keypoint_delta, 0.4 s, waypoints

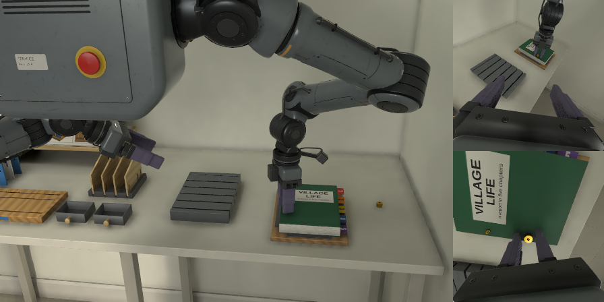R 131 615 1029, 0 100 0, 18 0 -98, 30. L -189 435 981, 78 56 26, 32 0 -95, 94. Base. Camera 673, -2 41 91, 100 4 0

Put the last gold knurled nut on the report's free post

R500495500469500481530500519 B500500500
